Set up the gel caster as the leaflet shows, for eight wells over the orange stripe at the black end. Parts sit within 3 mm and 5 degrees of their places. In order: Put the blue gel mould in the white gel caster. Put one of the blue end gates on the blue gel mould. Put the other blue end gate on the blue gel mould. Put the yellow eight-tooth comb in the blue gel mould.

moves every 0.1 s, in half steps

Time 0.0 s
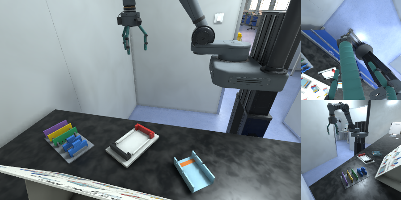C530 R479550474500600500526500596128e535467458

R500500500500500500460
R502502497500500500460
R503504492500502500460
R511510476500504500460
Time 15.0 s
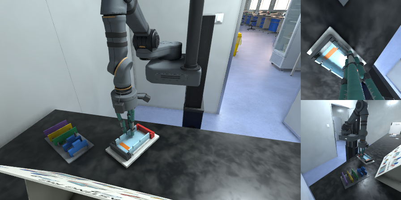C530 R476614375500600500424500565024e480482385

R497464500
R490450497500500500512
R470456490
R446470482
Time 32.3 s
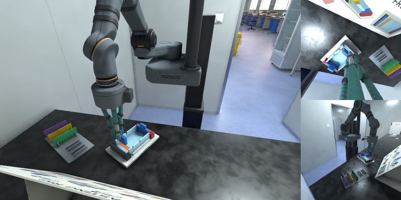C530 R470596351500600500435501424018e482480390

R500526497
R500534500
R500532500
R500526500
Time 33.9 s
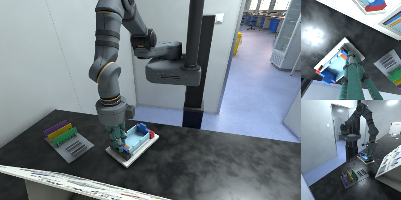C530 R470611351500600501435501424022e480489383

R500502500
hold
hold
hold
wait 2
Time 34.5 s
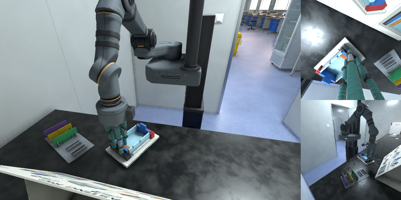C530 R470611351500600501435501424033e480489383

R500492500
R500482500
R499464502500502500500
R496452502500504500497
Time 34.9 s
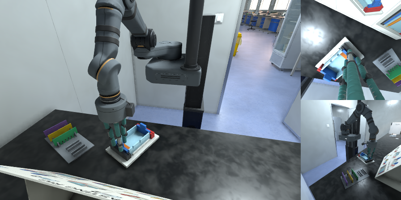C530 R470607351500600501434501425033e480486385

R481460508500512500500
R461476515501522498500
R432490524501538498500
R410498533500552500500
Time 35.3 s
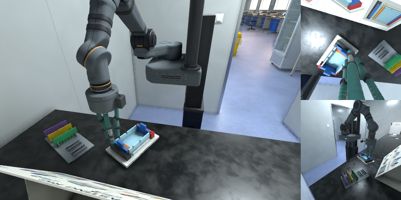C530 R461601354500600501422501437030e476483390

R397502540500562500500
R390500542500566500500
R387500543500566500500
R386502542500566503500
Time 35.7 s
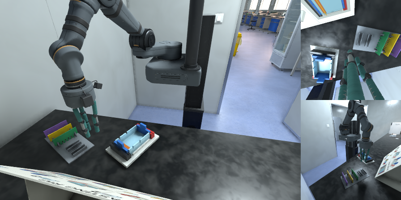C530 R438601364501600501402501482030e461486397

R387502543500568503500
R387504543499568502500
R389508541499564502500
R394514540500562503500
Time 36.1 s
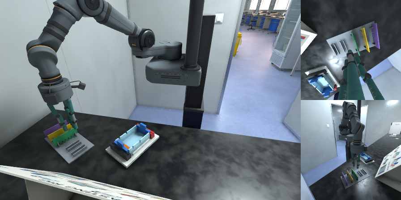C530 R413602373501600500406501533030e447492404

R410516533500552503500
R432514524500540503500
R459508514500524503500
R481504506499510502500
